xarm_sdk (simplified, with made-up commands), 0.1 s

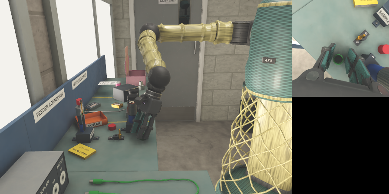R 840 -195 35, 39 -7 -92, -17 -99 0, 40. Base. Camera 1304 413 449, -60 -73 -33, -77 64 -3
arm.set_servo_cartesian([839.9, -195.3, 34.9, 179.8, -23.6, -9.4])
arm.set_gripper_position(303)
base.move(0.0, 0.0, 0.0)

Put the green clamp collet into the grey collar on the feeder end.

arm.set_servo_cartesian([840.1, -195.7, 35.5, 179.8, -23.7, -9.4])
arm.set_gripper_position(205)
